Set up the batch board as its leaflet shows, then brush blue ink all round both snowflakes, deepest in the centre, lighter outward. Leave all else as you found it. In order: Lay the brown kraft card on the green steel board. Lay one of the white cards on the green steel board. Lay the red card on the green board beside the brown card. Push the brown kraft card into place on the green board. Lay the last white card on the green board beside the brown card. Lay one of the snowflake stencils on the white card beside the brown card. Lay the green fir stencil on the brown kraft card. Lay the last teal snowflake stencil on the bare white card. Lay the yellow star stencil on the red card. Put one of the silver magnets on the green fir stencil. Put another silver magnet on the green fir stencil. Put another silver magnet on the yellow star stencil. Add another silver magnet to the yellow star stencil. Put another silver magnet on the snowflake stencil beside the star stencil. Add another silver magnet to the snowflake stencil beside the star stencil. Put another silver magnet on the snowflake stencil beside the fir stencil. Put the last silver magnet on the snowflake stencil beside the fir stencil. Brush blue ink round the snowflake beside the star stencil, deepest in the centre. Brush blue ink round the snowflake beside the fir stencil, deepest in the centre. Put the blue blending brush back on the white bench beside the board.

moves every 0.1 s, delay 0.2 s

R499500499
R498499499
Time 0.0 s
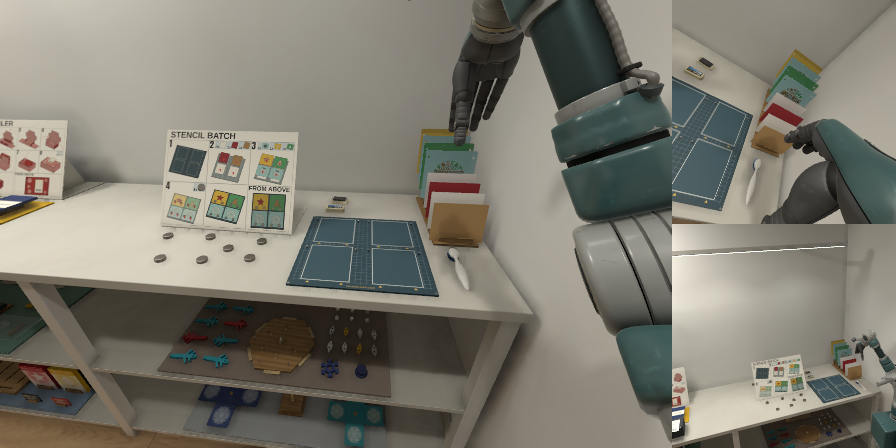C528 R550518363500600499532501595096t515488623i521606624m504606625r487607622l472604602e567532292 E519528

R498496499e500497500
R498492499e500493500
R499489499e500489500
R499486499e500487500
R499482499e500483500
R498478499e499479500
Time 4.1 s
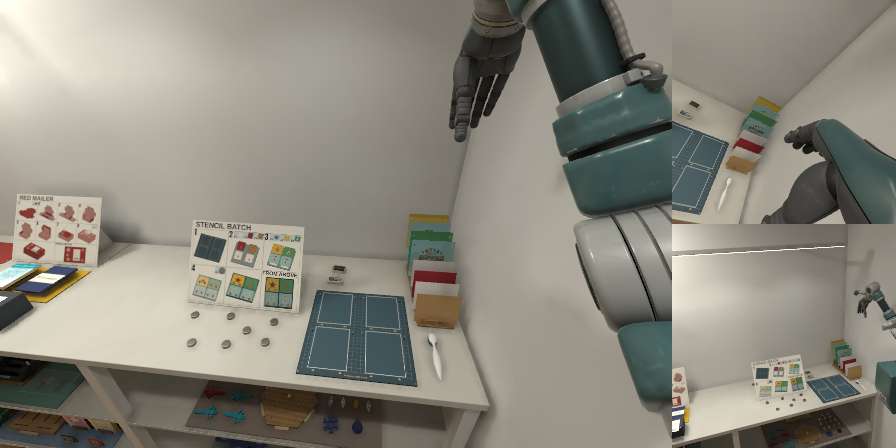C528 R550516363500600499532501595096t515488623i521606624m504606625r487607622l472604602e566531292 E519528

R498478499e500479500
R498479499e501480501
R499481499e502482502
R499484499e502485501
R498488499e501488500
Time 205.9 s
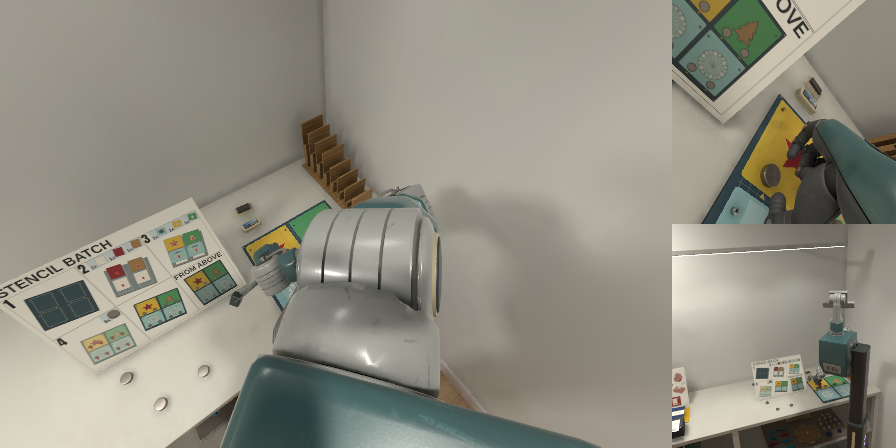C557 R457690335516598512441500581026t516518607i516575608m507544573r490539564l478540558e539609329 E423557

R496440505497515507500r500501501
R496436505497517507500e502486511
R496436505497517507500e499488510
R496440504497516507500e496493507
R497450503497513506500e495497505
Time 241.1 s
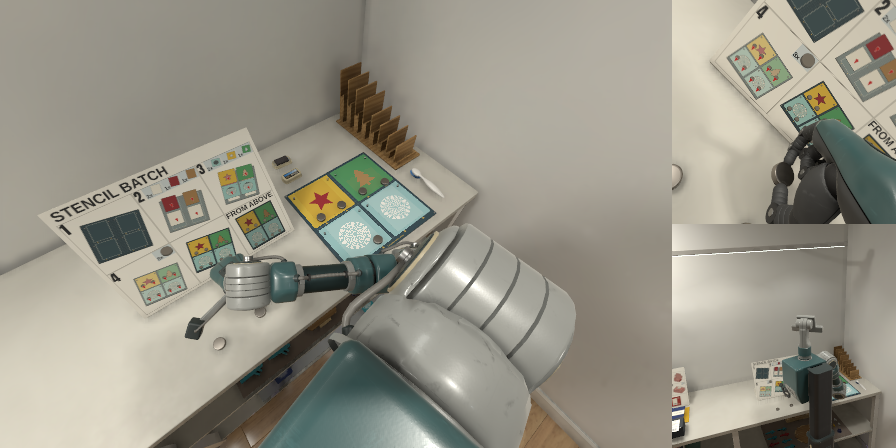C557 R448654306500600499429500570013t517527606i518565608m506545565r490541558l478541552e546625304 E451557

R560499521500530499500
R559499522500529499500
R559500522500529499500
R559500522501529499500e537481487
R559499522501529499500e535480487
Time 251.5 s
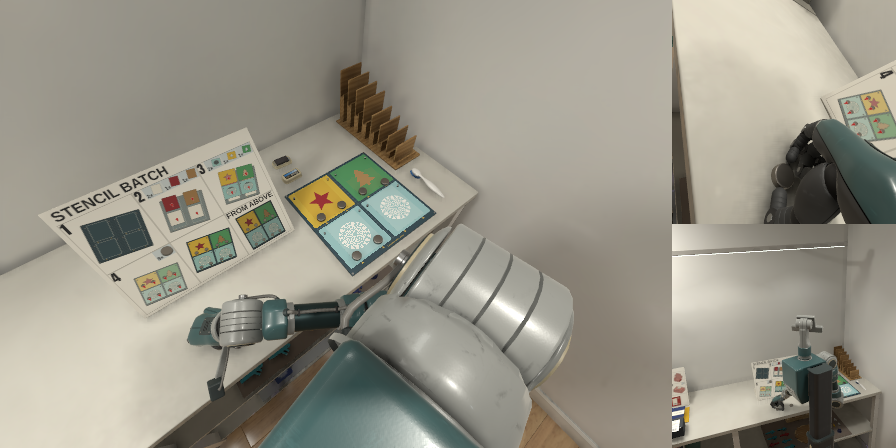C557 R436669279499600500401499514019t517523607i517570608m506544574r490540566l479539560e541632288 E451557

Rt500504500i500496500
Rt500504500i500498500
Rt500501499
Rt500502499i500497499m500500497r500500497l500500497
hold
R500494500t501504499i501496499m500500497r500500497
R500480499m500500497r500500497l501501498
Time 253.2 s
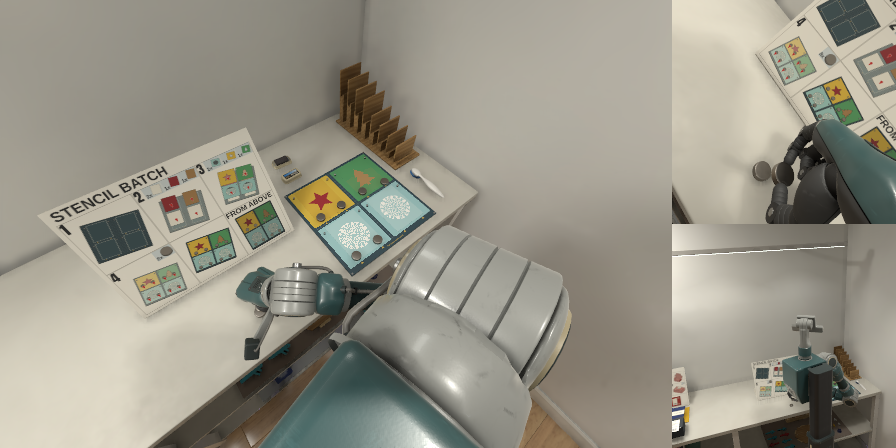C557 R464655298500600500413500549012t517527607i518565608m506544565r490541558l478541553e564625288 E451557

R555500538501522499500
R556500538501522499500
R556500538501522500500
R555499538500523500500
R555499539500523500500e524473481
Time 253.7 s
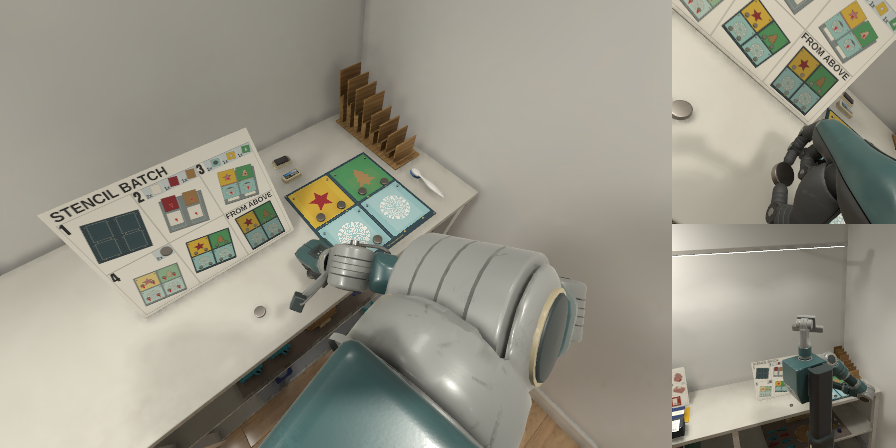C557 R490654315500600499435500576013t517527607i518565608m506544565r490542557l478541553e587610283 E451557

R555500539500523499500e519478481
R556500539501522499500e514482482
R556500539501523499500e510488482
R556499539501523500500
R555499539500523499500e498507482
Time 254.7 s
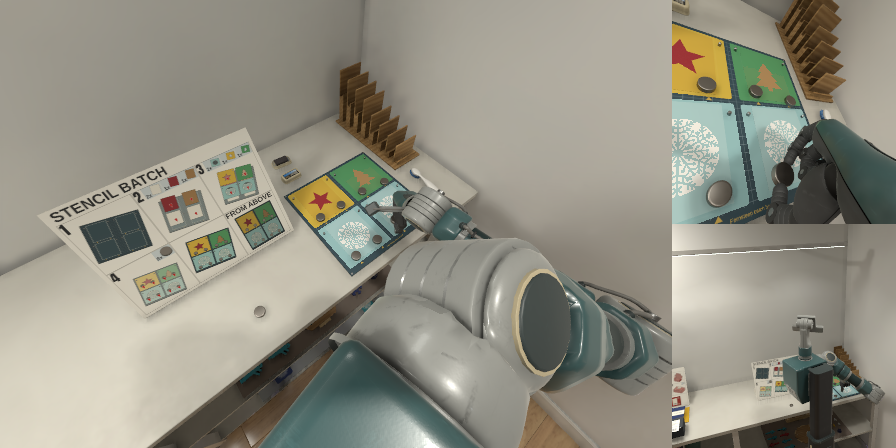C557 R547656354500600499509501600013t517527607i518565608m506544565r490542557l478541553e598599266 E451557

R500511501500501499500
hold
hold
hold
R498506499
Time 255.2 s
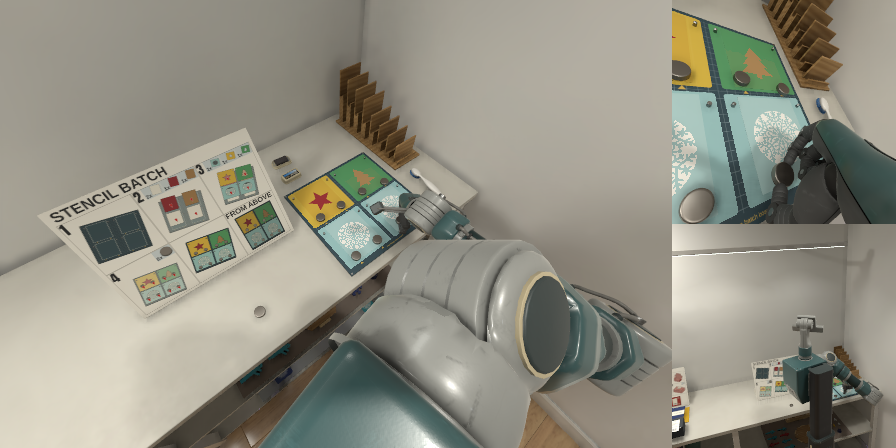C557 R550662357500600499514501599013t517527607i518565608m506544565r490542557l478541553e596602266 E451557

R498511498
R498513498
R499510499
R499505500
hold
hold
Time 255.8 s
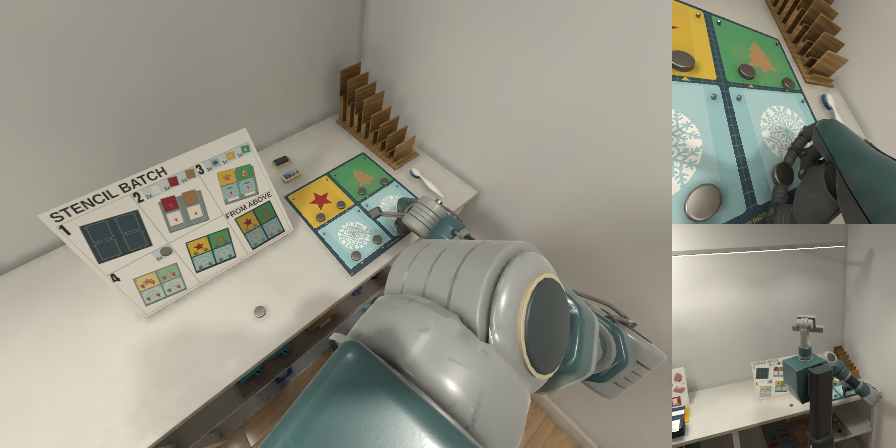C557 R550666356500600499514501599013t517527607i518565608m506544565r490542557l478541553e594604265 E451557

R499500499
hold
Rt500501499i500497499
Rt500501500i500499500
Rt500499500i500501500
Rt500498500i500502500
Rt500497500i500502499
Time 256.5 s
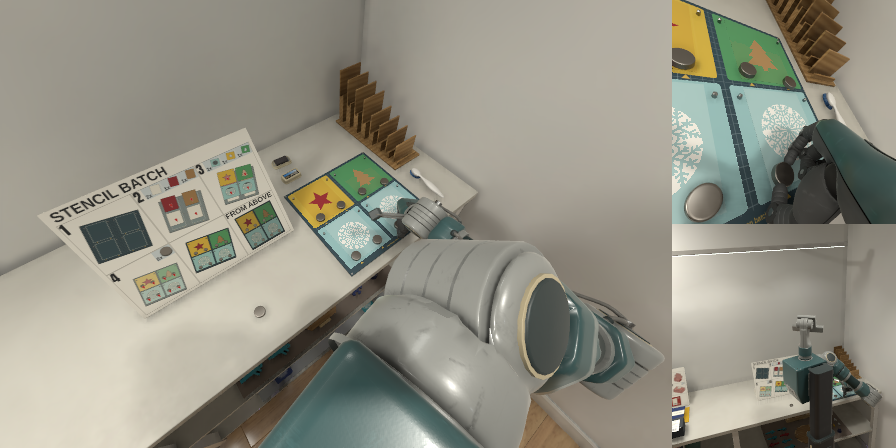C557 R550667356500600499513500599013t517527607i518566608m506544565r490542557l478541553e594604265 E451557

Rt500496500i500503499
Rt499492500i499508500m500499504r500499502l500499502
Rt499494500i499507500m500500506r500497503l500499504
Ri499505500m500499507r500499506
Rm500500505l500500503
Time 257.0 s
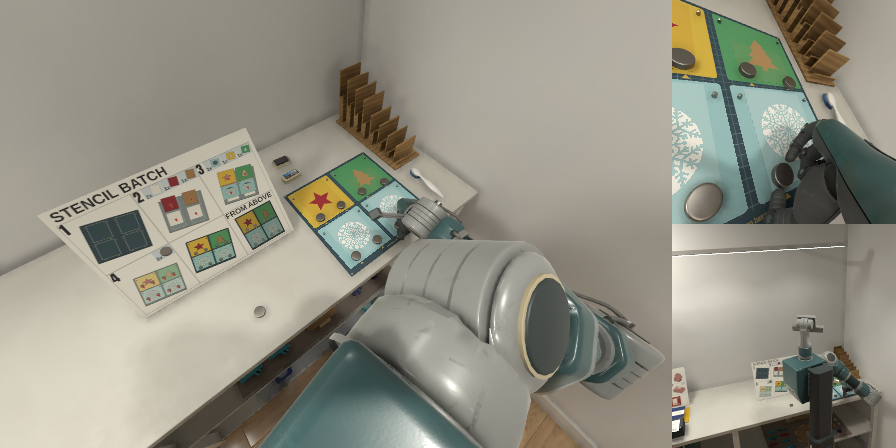C557 R550667356500600499513500599023t517520607i517572608m506544567r490541559l478541554e594604265 E451557

R499492500m500500503
R499480499m500500502r500500502l500500502
R493474496500496500500r500500502
R483478489500489500500e512483503
R472487482500481500500r500500501l501499501e513481504
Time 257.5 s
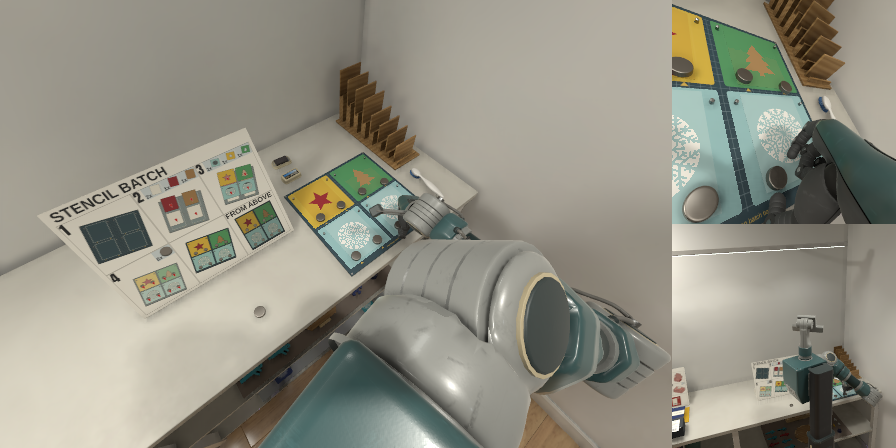C557 R550662356500600500513500599027t516518607i517575608m506543574r490540564l478540558e595603265 E451557

R463495475500475500500e508488500
R458499472500472500500e504495499
R456500470500471500500e505492506
R456500471500470500500e508486517
R456500471500469500500
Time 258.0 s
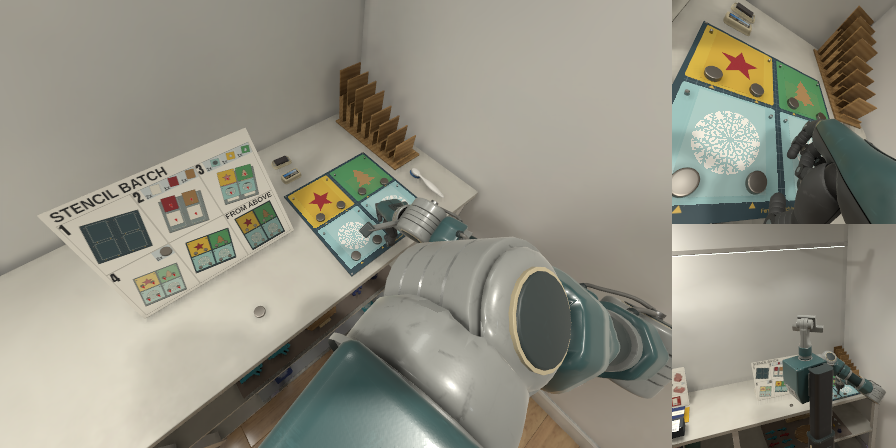C557 R534657346500600500476500597027t516518607i517575608m506543574r490540566l479539559e599597266 E451557

R454500470500470500500
R451500468499470500500
R447499465499472501500
R444500463499475500500
R442500461500480500500
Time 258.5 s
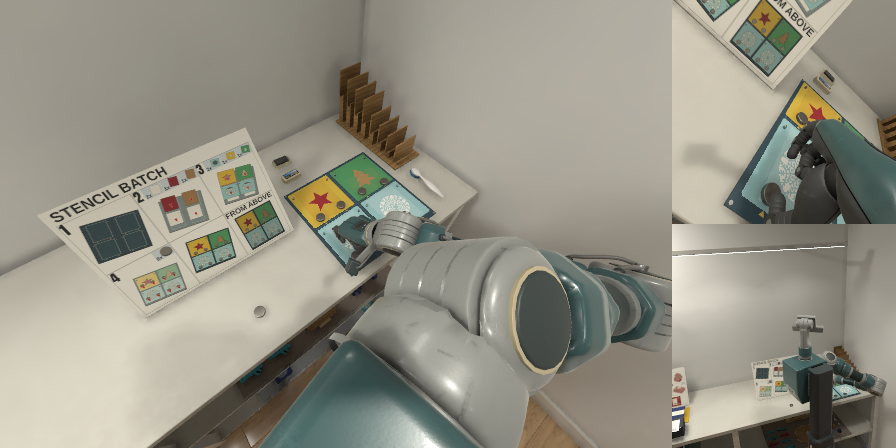C557 R511657331501600500430500572027t516518607i517575608m506543574r490540566l479539559e601592278 E451557

R442500462500485500500
R441500461500489501500
R441500461500491501500
R443499462499492500500
R446499464499493500500
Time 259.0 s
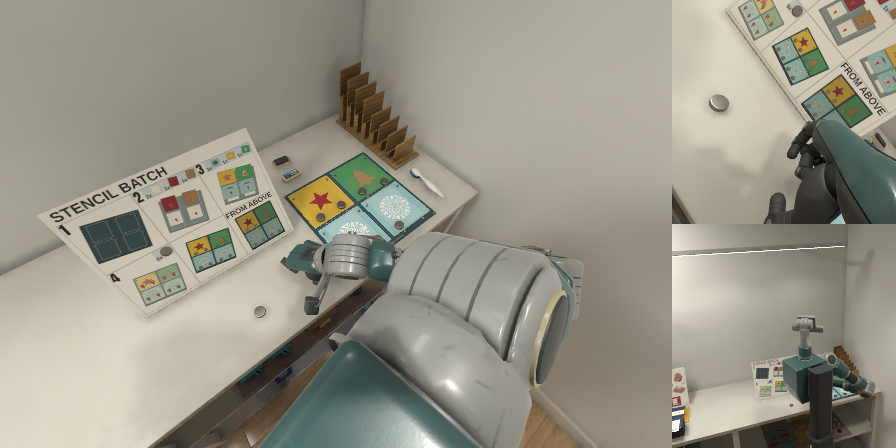C557 R482657312500600500413500548027t516518607i517575608m506543574r490540566l479539559e588606290 E451557

R453500469500495500500
R464500476500496501500
R478500484
R491499493
R498500497500499500500
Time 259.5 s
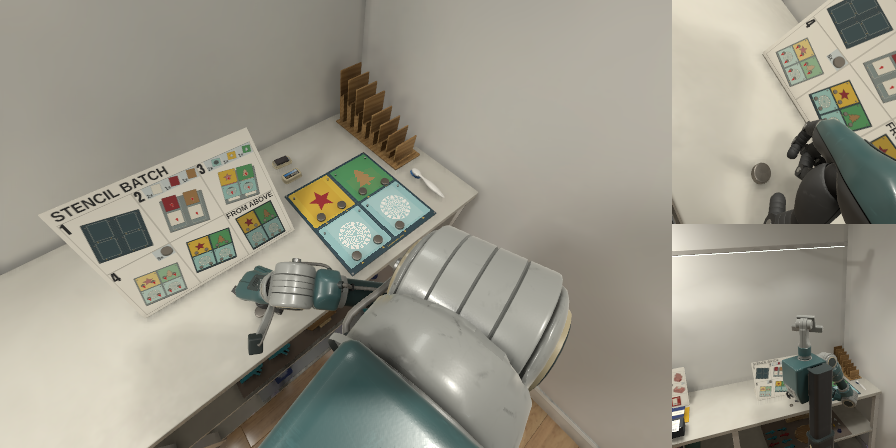C557 R459657297500600500408500539027t516518607i517575608m506543574r490540566l479539559e563626287 E451557

hold
hold
R499510500
R499520500
R499524500
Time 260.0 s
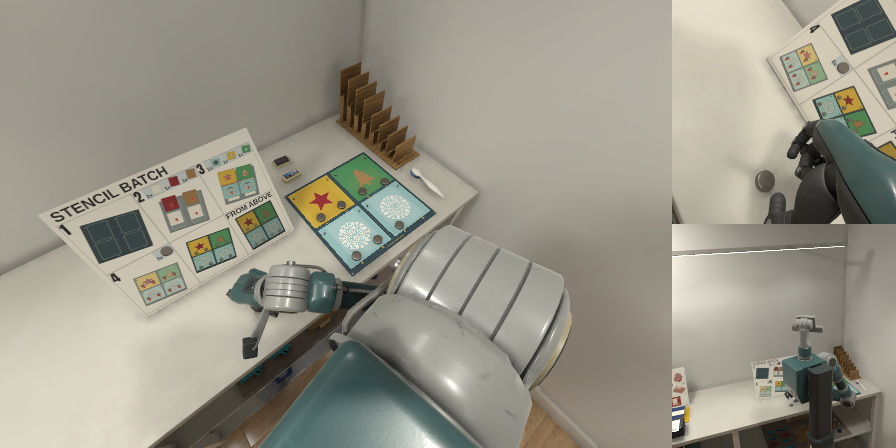C557 R457657296500600500408500538027t516518607i517575608m506543574r490540566l479539559e561627287 E451557

R499521499
R499517499
R500514499
R500508499
hold
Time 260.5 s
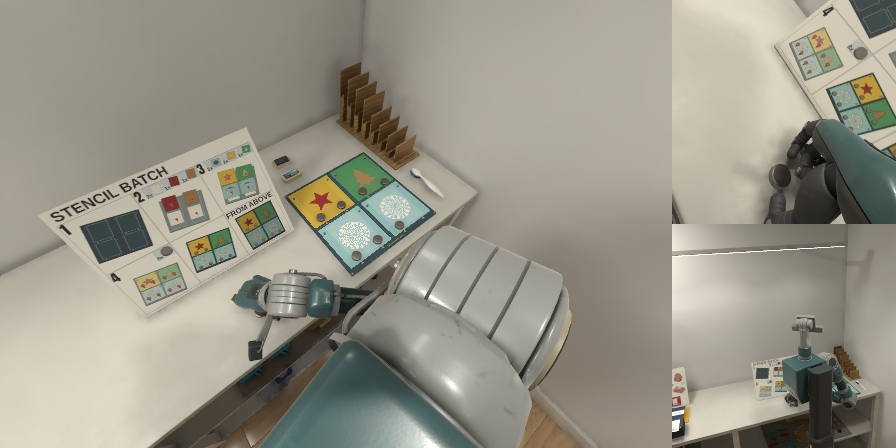C557 R457668296500600500408500538027t516518607i517575608m506543574r490540566l479539559e562627285 E451557

hold
Rt500505499i500495500
hold
hold
Ri500495500
hold
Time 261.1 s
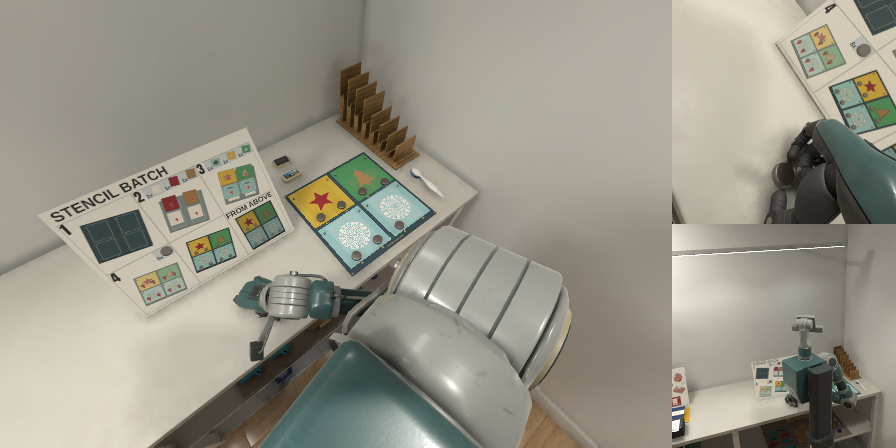C557 R457669296500600500408500538021t516521606i517572607m506543574r490540566l479539559e562627284 E451557

Rt500499501i500496501
Rt500496501i500496501
Ri501496501
Ri501495500
Ri501495500
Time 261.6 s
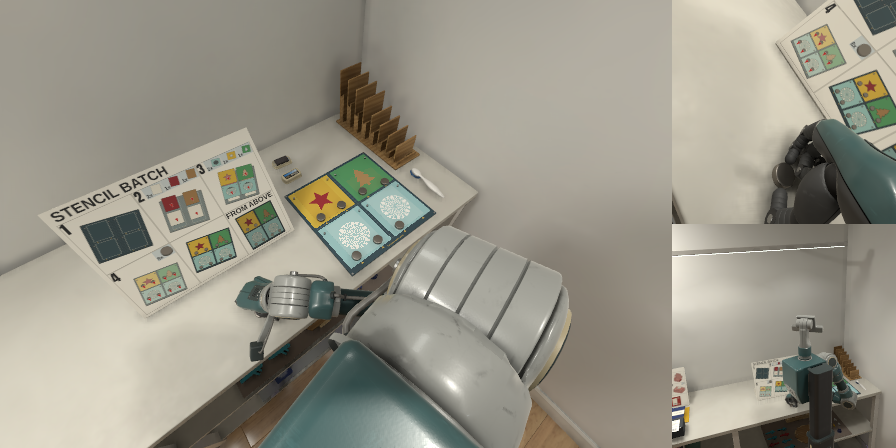C557 R457669296500600500408500538018t516522607i517566608m506543574r490540566l479539559e562627284 E451557

Ri500495500
Ri500495500
Rt500501500i499500500
Rt500504499i500499499m500500499r500500499l500500499
Rt500505499i500498499m500500497r500500497l500500497
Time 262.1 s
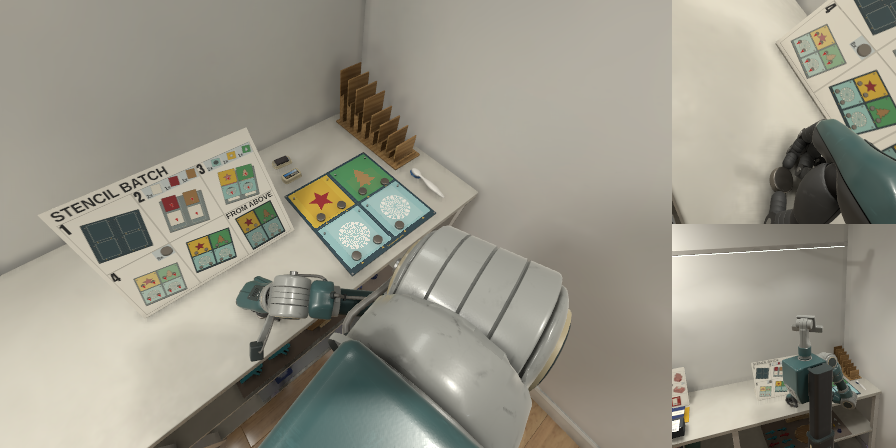C557 R457669296500600500408500538017t516519607i518560608m506543574r490540566l479539559e562627284 E451557

Rt501505499i501497499
R499493499i501496499m500500497r500500497
R499481499m500500497r500500497l501501498
R502470502500502500500t499501499m500500497l501501498
R508466505500504500500t499500499i500496498m500500497r500501497l500501498
R520472512500508500500
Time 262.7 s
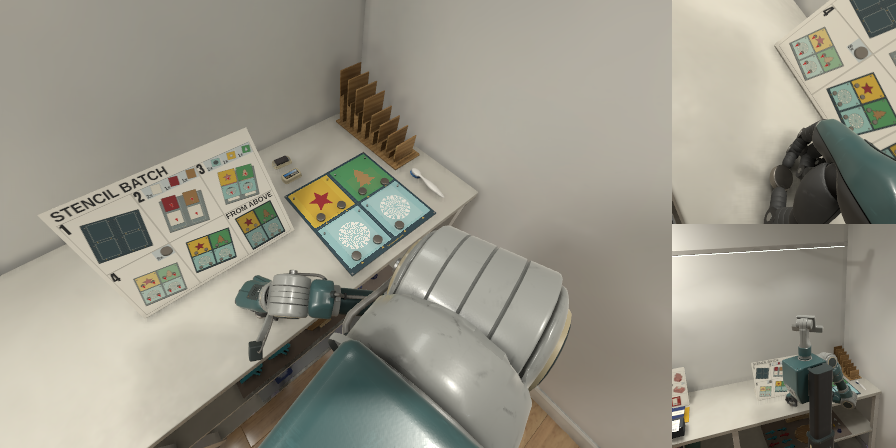C557 R457666296500600500408500538014t517523607i518561608m506543570r490540562l479540556e562627285 E451557

R534484521500514500500
R545494530500519500500t500502499i501495498m500501499
R551498533500521500500m500501499r499501499l500500499
R553499535501522500500m500501498
R553499535501523499500
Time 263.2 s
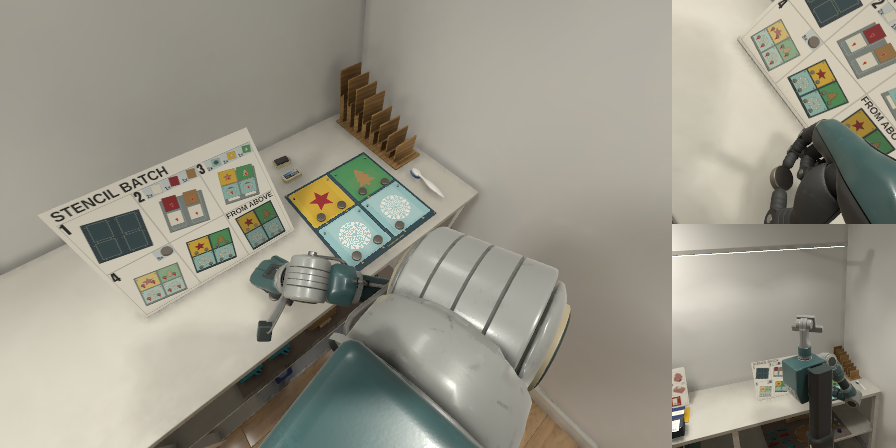C557 R470655305500600499416500555015t517522606i518561608m506544567r490541559l478541554e571622284 E451557

R553499535501523499500r500501499l500500499
R553499535500523500500t499502499
R554500536500523500500
R554500536500523499500e519481481
R553499536501523499500e514485484
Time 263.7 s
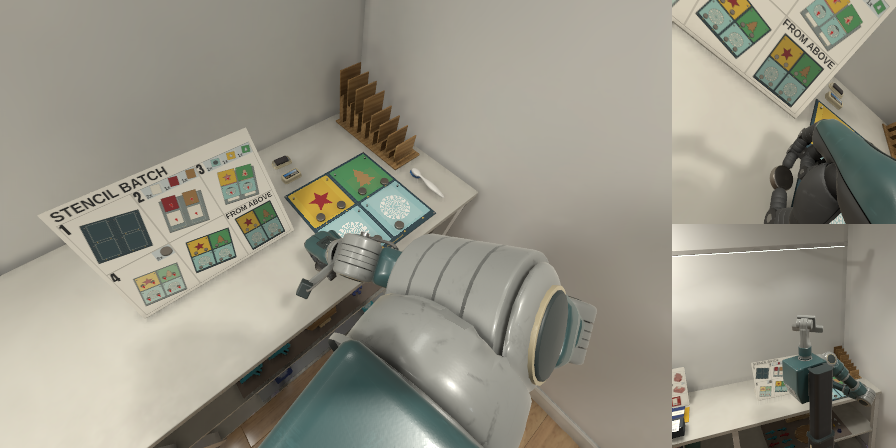C557 R496654323499600499444500583015t517523607i518561608m506545565r490543558l478541553e589610275 E451557

R553499536501523499500
R553500536500523500500
R554500536500523499500
R553499536501523499500e501499495
R553499536501522499500
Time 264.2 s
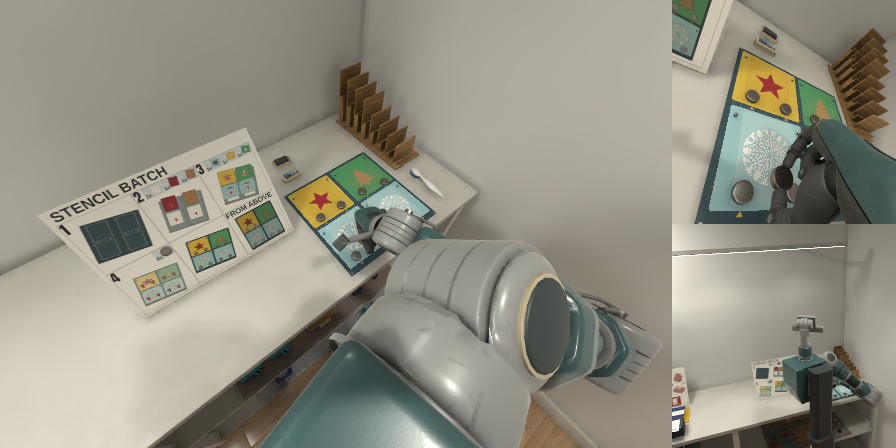C557 R521654339500600500476500597015t516523607i518561608m506545565r490543558l478541552e595603266 E451557

R553499536500522500500
R553499536500523500500
R549502534501522499500e495505512
R543507529501519499500e495505514
R531514521500513499500
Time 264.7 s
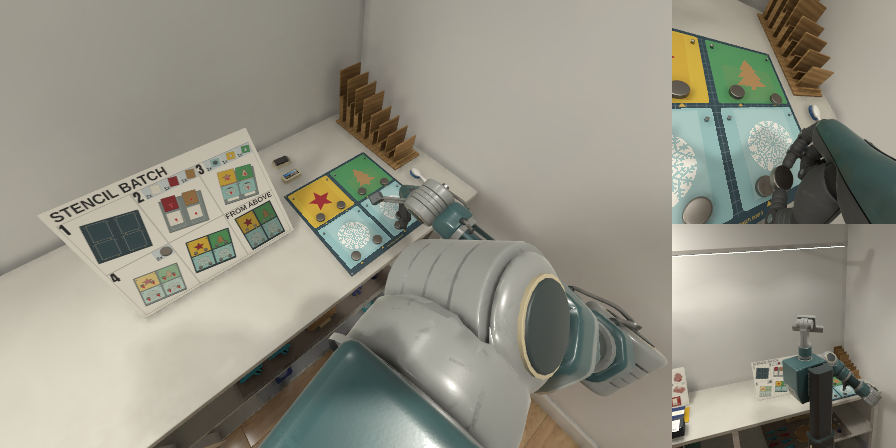C557 R551654359499600499519501598015t516523607i518561608m506545565r490543558l478541552e594604266 E451557

R516520511500507499500
R505518504
R500510500
Rt500501499i501496498l501500500
Rt500500499i501497498m500499501r500499501l501500501
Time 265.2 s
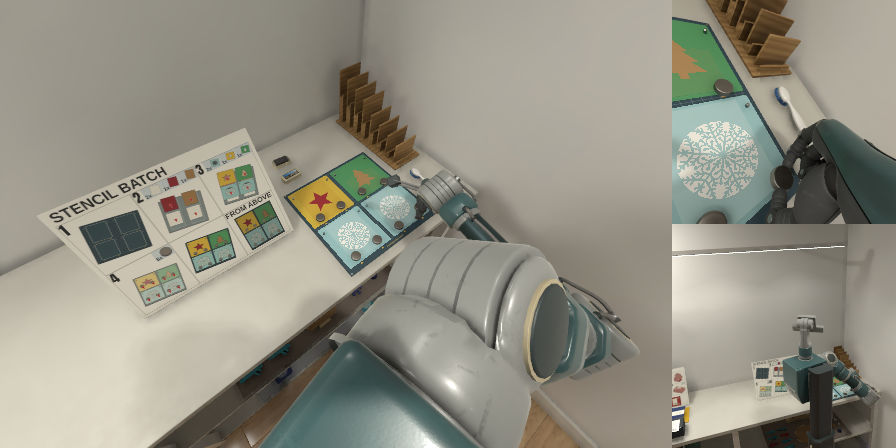C557 R565661368500600499538501592015t516523607i518561608m506545565r490543558l478541552e592607270 E451557

R499500499m500499502r500499502
R499501499i500496498l500500502
R499506501t500501500m500500502
R499511502500501500500
R499512502
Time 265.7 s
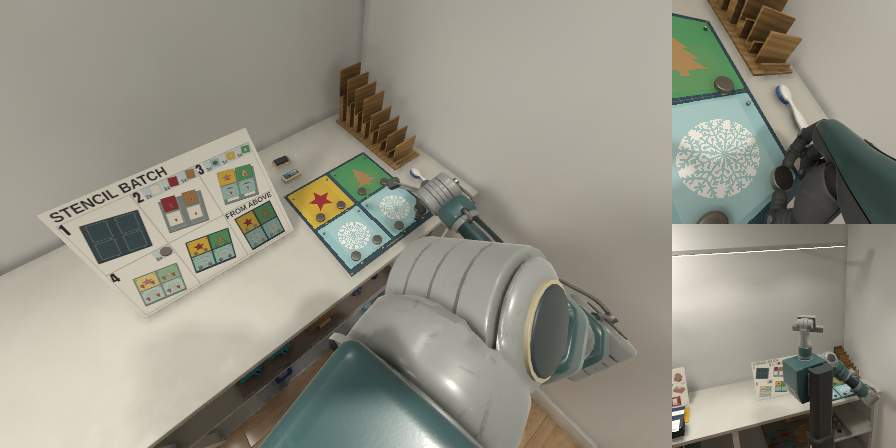C557 R565662368500600500538500592015t516522606i518560607m506544567r490542559l478541554e591607270 E451557

R500509500
R499505499
R499502499
hold
hold
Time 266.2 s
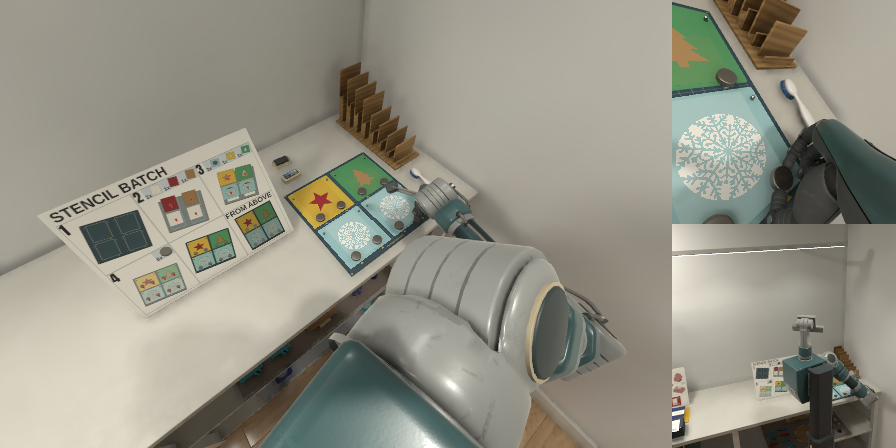C557 R565667368500600500539500592015t516522607i518560607m506544568r490542560l478541554e590609270 E451557

hold
hold
R499499500
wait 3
Ri500498500
Rt501500500i500499500
Rt500499500i500501500
Rt500498500i500502499
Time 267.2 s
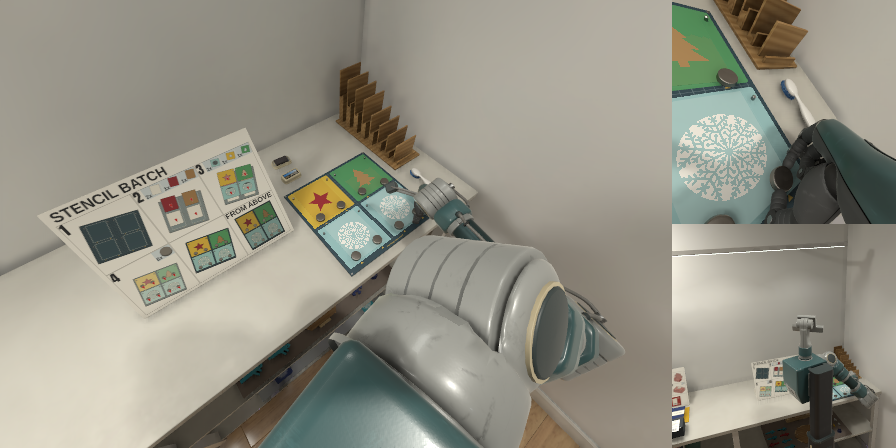C557 R565667369500600500539500592016t516522607i518560608m506544568r490542560l478541554e590609270 E451557

Rt499497500i500502499
Rt499497500i500503500
Rt498493503i498511500m500500502r500500502l500500502
Rt499496501i498512500m500500504r500500503
Rt500499499m500500505
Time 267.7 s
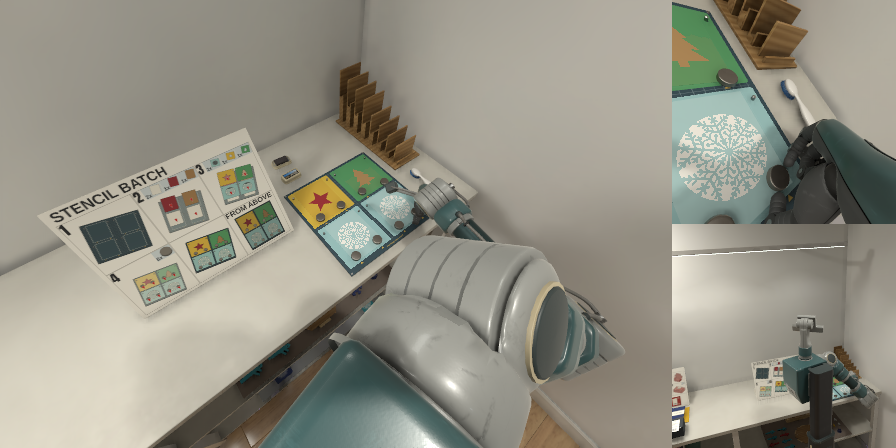C557 R565667369500600500539500592021t516518607i518564608m506544568r490542560l478541554e590609270 E451557

Rt501503498m500500504r500500502l500500502
R500493499t501504498i500501500r500500502
R499481499r500500502
R495474505500502500500m500500501
R487475515500507500500r500499501l501499501e496501524
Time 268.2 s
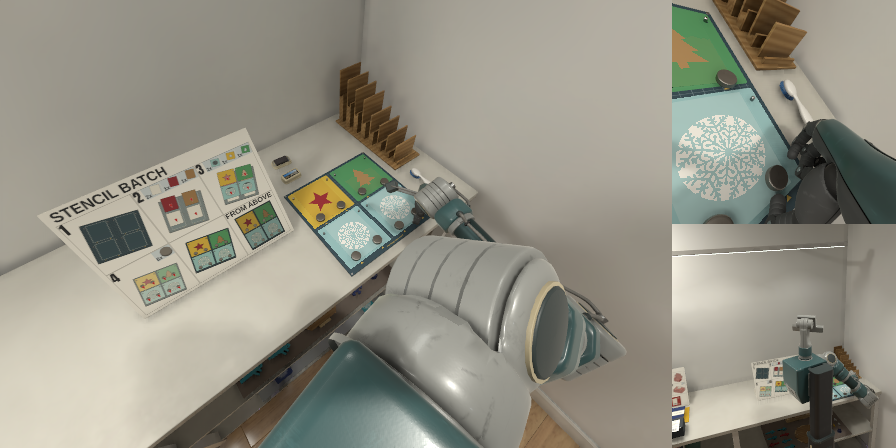C557 R565665369500600500539500592027t516518607i516575607m506544574r490542564l478541558e590609270 E451557

R477484528500514500500r500499501e483510541
R468491540500520500500
R464495547500523500500r500499501l500499501
R464495547500523500500
R469495539500520500500
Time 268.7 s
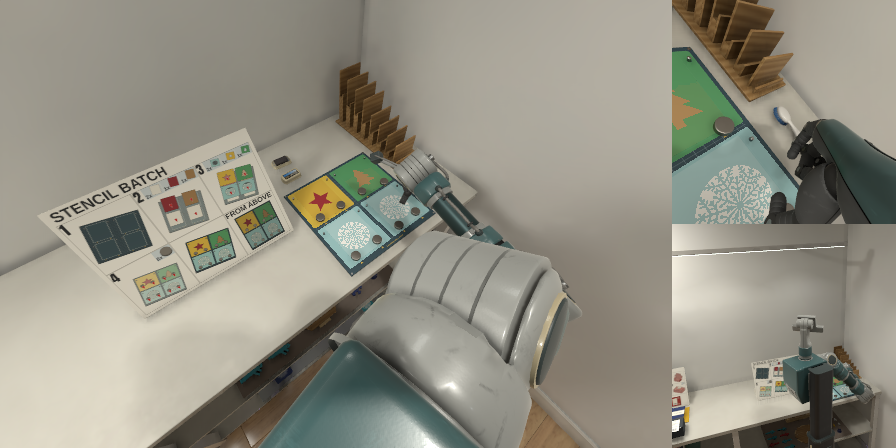C557 R556657381500600500558500582026t516518606i516575607m506544574r490541565l479540559e584612284 E451557

R476496529500515500500l501500500
R485497517501509500500
R493498507501504500500
hold
hold
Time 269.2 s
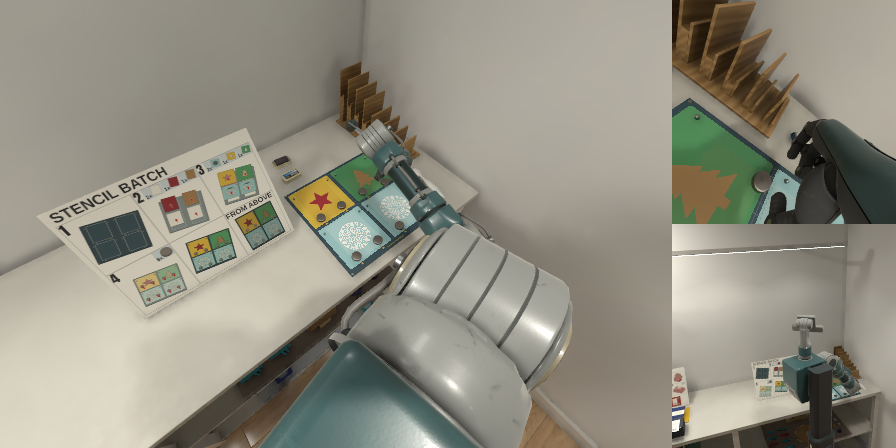C557 R544655397500600500577500564026t516518606i516575607m506544574r490540566l479539559e565616307 E451557

hold
hold
R501500498
R501500497
hold
hold
